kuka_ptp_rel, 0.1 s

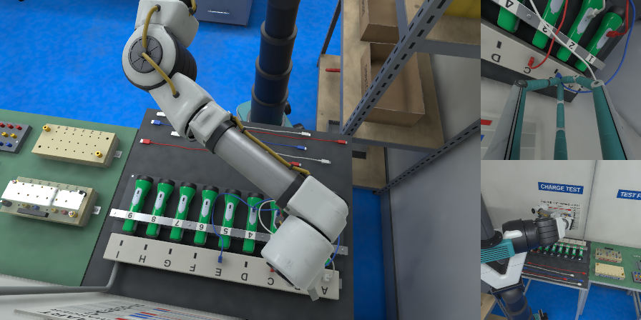R joints 57 38 -64 70 71 -72 -32, 700 -283 904, 15 20 -97, 51 82 25, 1, tips 0 -7 198, 7 3 199, -6 2 199. Torso joints 518. Base. Camera 668 -429 1594, -39 17 -91, 40 92 0

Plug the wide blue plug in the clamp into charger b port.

PTP_REL {A1 -1.34, A2 1.19, A3 1.10, A4 0.95, A5 1.00, A6 1.74, A7 -0.48}
GRIP(0.0)
